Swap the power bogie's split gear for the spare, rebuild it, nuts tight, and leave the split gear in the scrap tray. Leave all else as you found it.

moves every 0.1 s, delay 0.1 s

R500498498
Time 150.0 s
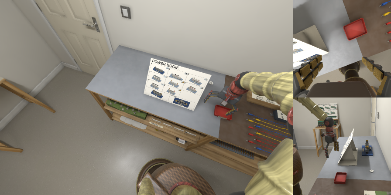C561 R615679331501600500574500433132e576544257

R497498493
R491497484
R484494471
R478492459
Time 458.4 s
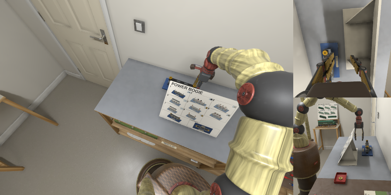C561 R588673364501600500461500408060e566552273

hold
hold
hold
hold
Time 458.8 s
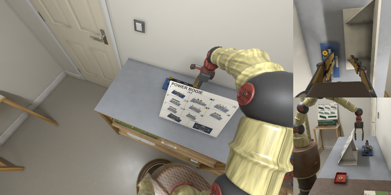C561 R588673364501600500461500408060e566552273

done
